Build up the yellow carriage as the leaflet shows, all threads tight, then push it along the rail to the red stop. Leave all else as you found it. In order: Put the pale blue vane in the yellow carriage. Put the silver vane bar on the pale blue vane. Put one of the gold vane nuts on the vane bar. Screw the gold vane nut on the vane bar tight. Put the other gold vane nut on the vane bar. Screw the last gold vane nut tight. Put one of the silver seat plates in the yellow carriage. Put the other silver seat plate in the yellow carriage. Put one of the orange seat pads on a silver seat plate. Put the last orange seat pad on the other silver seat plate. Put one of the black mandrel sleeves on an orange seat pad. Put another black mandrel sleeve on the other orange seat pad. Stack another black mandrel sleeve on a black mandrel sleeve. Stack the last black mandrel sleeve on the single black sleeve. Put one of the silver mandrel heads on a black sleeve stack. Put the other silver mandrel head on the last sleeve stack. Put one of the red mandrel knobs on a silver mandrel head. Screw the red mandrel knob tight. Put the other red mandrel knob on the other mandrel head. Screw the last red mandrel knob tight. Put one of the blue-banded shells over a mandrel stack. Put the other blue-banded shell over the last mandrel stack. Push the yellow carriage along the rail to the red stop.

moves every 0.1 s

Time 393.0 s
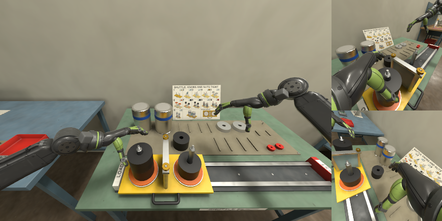C534 R574582345471594483435493575096t515476617i521616617m503617619r488618615l472614595e626567271 L472592322563577488460520411096t515524617i522384617m504383619r488382615l472387596e375573256 E500534

R464533518499512509500 L461479513502508510500
R463533518499512509500 L458480514503509510500
R464534517499512509500e491517506 L457481514503509511500
R464534517499513509500 L457481514503509511500
R464534517499513509500 L458481514502509511500
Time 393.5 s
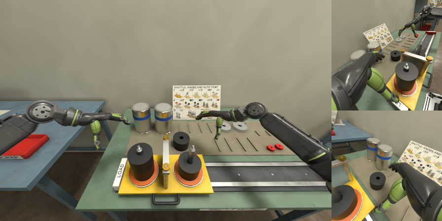C535 R554601355453588489455487589096t515476617i521616617m503617619r488618615l472614595e622578274 L448582329545588483442514420096t515524617i522384617m504383619r488382615l472387596e375568258 E500534

R464534517499512509500 L458482514502509512500
R465534518499512509500 L459481515503509512500
R465534517499512508500 L460482514503509511500
R468531515499511507500 L464484512502507510500
R472526513499510507500 L469486510502506509500
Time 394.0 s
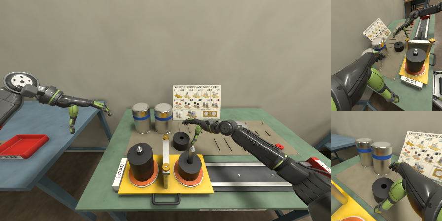C535 R534620365438579499478484596096t515476617i521616617m503617619r488618615l472614595e612590279 L425572336524595481428505431096t515524617i522384617m504383619r488382615l472387596e379564267 E500534

R480519510499508505500 L477489507501505507500
R486513506500505503500 L485492504501503505500
R493506503500503502500 L493495502501502503500
R498502500 L498498500
L501499499500500501500
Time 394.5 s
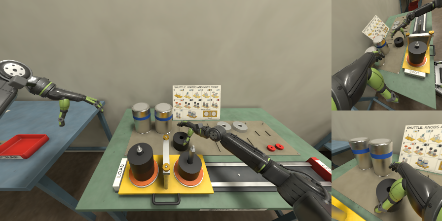C535 R527626369434575503487485598096t515476617i521616617m503617619r488618615l472614595e606596281 L417569339516597481424500435096t515524617i522384617m504383619r488382615l472387596e382562272 E500534

L501499499
hold
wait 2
R501499499
R503499499 L502498499
hold
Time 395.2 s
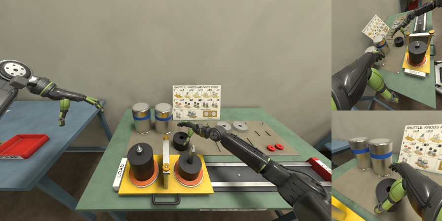C535 R527626369434575503487484598096t515476617i521616617m503617619r488618615l472614595e606596281 L417569339516597481424500435096t515524617i522384617m504383619r488382615l472387596e382562272 E500534

hold
hold
R502508499
R503518499501500500500
R503523499e497506498
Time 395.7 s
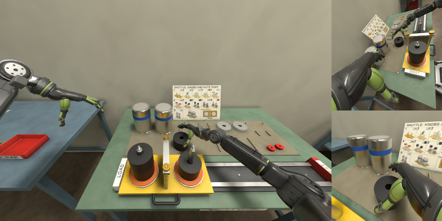C535 R528632369434575504487484598096t515476617i521616617m503617619r488618615l472614595e606597280 L417569339516597481424500435096t515524617i522384617m504383619r488382615l472387596e382562272 E500534

R502523499e496506499
R501522499e495507499
R500519499
R500511499
hold
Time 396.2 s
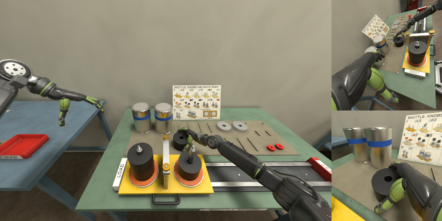C535 R528641369434575504487484598096t515476617i521617617m503617619r488618615l472614595e604600280 L417569339516597481424500435096t515524617i522384617m504383619r488382615l472387596e382562272 E500534

R501500499
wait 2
Rt492499500i501496503m500496504r499496503l497496504
Rt491508504m500490503r499489504l498497503
Rt492516506m500489503r498489504l497492506
Rt498515505i500496503m500492503r498489503l497491506
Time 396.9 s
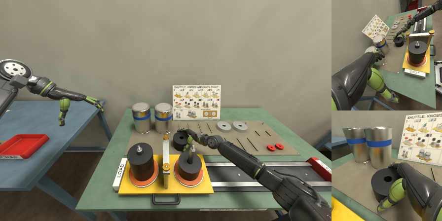C535 R528641369434575504487483598096t507483620i522615619m503611622r487609618l469611598e603600280 L417569339516597481424500435096t515524617i522384617m504383619r488382615l472387596e382562272 E500534

Rt502522505i499496502m501497502r499489503l497491506
Rt503524505i499491504m500490502r499489502l497490505
Rt504526504i499490504m500489501r499489502l497490505 L501499499
Rt505526503l498490504
Rt506526503r500490502l498490504
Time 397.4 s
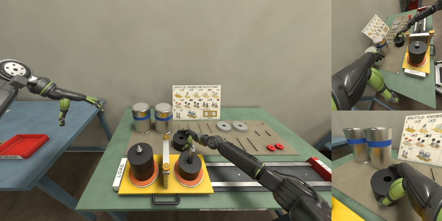C535 R528641369434575505487483598096t510493623i522614620m503610623r484605620l464595607e603600279 L417569339516597481424500435096t515524617i522384617m504383619r488382615l472387596e382562272 E500534

Rt507526503l499490503
Rt507527502i499490504l499490503
Rt505526502l500490502
R500497499
R500488498
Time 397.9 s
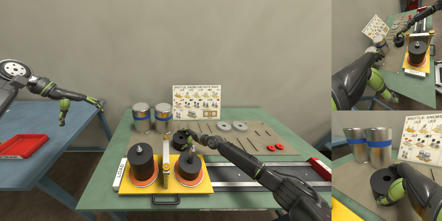C535 R528641369434575505487482598096t516493624i522615620m503610623r484604620l461584610e604600279 L417569339516597481424500435096t515524617i522384617m504383619r488382615l472387596e382562272 E500534

R501476498l505492501
R501460500t500526502m501491501r501493501l506492501
R501449500t499522502
R501445498t497522502i501491504l505494501
R501445495m502491501
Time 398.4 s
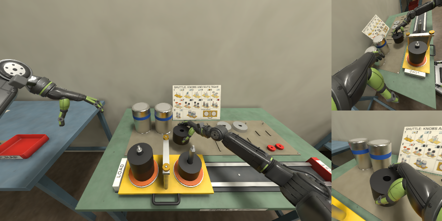C535 R528622368434575504487484598096t518493624i521615620m502610623r484603620l462582610e608593281 L417569338516597481424500435096t515524617i522384617m504383619r488382615l472387596e382562271 E500534

R501448491500499500500t496522502
R501450487500498500500
R502453483500497500500e512480500
R502456478500496501500e513480498
R502460472500495501500
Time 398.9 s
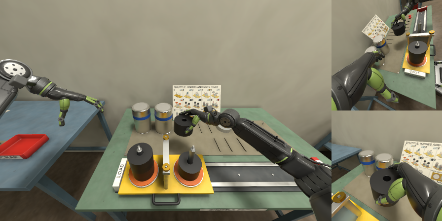C535 R529597361434575501484484597096t517492624i522615620m503610623r484603620l462583610e614583281 L417569338516597481424500435096t515524617i522384617m504383619r488382615l472387596e382562271 E500534

R502462468500495500500
R503465463500494500500
R503468459500494500500
R503471456500493500500
R502471454499492500500
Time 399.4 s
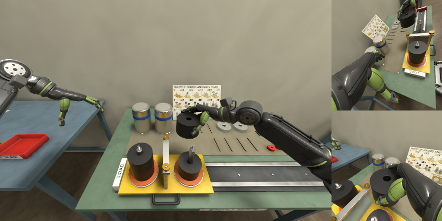C535 R530579340434575494474484595096t517492624i522615620m503610623r484603620l462583610e623575274 L417569339516597481424500435096t515524617i522384617m504383619r488382615l472387596e382562272 E500534

R503472453499492500500
R503475455500493500500
R502486465500495500500
R501497476499496500500
R501507487e505498490
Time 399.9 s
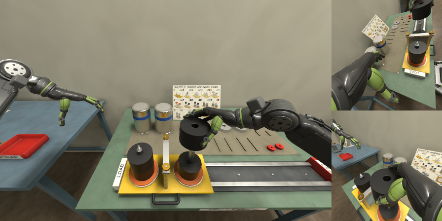C535 R530571320436575486464486592096t517492624i522615620m503610623r484603620l462583610e629570266 L417569339516597481424500435096t515524617i522384617m504383619r488382615l472387596e382562272 E500534

R501511495500499501500e504500491
R502507499e502501495
R501502499e500502499
Re500500501
Le499497499
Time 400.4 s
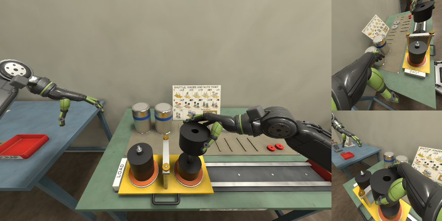C535 R530575318435575485463486592096t517492624i522615620m503610623r484603620l462583610e630570263 L417569339516597481424500435096t515524617i522384617m504383619r488382615l472387596e382562272 E500534

hold
hold
R502498499501500500500
R504502500504500500500
R506508501507500500500
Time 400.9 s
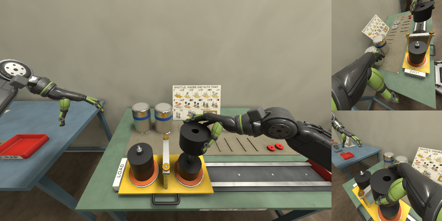C535 R531576319435575487463483591096t517492624i522615620m503610623r484603620l462583610e631570261 L417569339516597481424500435096t515524617i522384617m504383619r488382615l472387596e381561271 E500534

R506512501506500500500
R504514500504500500500
R502516500
R500517499
R500517499
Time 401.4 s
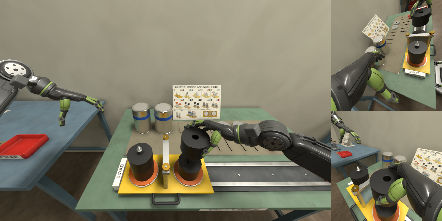C535 R532585320435576492463478590096t517492624i522615620m503610623r484603620l462583610e632572257 L417569339516597481424500435096t515524617i522384617m504383619r488382615l472387596e381561272 E500534

R501519499
R501525499
R501530499
R501529499
R501526499
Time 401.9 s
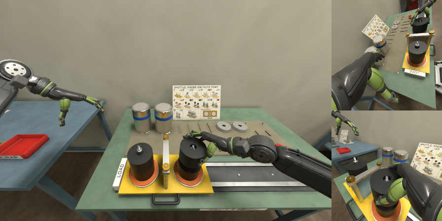C535 R532601319435576492463478590096t517492624i522615620m503610623r484603620l462583610e632576254 L417569339516597481424500435096t515524617i522384617m504383619r488382615l472387596e381561272 E500534

R501519499
R501512499
R501507499
R501505499
R501502499
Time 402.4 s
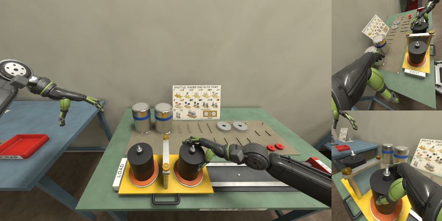C535 R532609319435576492462478590096t517492624i522615620m503610623r484603620l462583610e632578253 L417569339516597481424500435096t515524617i522384617m504383619r488382615l472387596e381561272 E500534

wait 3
R500501499t498511502i500496502m501496501r500497501l502497501
Rt499500500i499500500m499500500r499500500l499500500
Rt500498500i500502499m500502499r500502500l500501500
Rt500496499i500506496m500504497r500504500l500502500
Rt499492498i500508494m501507495r501515494l501512497
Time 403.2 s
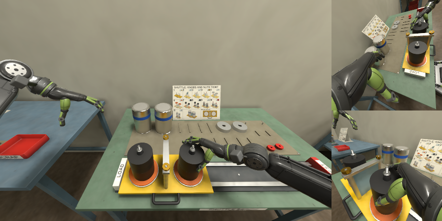C534 R532609320435576492463477590096t518489623i522617619m503612622r483605620l461584610e632579254 L417569339516597481424500435096t515524617i522384617m504383619r488382615l472387596e381561272 E500534

Rt498484492i499508493m501512492r502513494l503526488
Rt495487493i499506493m501507496r503510495l506524488
Rt497494495i499498498m500501500l507515491
Rt499500499i500494503m500496503r502500500l506506496
Rl505505496
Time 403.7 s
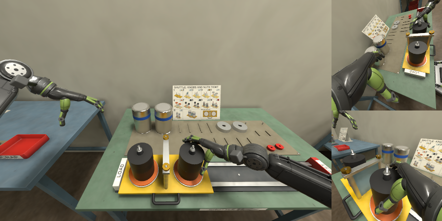C535 R532609320435576492462478590096t514476616i521620614m504619617r487619615l469608600e632579254 L417569339516597481424500435096t515524617i522384617m504383619r488382615l472387596e381561272 E500534

Rt501501500
Rl501505496
Lt500498501i500501502m500501501r500502501
Lt500495503i501505504m501503503r499519503l500507505
Lt500492505i502511507m502507505r500561492l502537511
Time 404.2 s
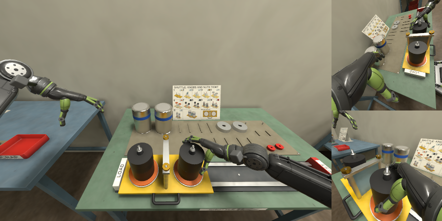C535 R532609320435576492462478590096t515477616i521617617m504617619r487618615l471614595e632579254 L417569339516597481424500435096t515522618i522384619m504383620r487387616l472388597e381561272 E500534

Lt501489505m502509505r502573464l506567493
Lt500492503m502508504r503553452l507565463
Lm501505502r502521462l505538456
hold
Lr500501496l500500488
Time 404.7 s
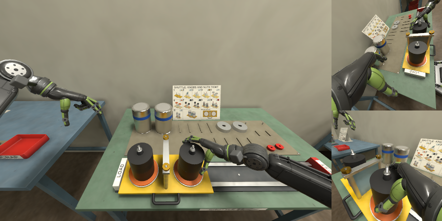C535 R532609320435576492462478590096t515477616i521617617m504617619r487618615l471614595e632579254 L417569339516597481424500435096t515512623i523394624m506393625r490460571l479462565e381561272 E500534

Lr500500498l500499496
Lr500500498l500499497
Lr500500498
Lr500500498
Lr500500498
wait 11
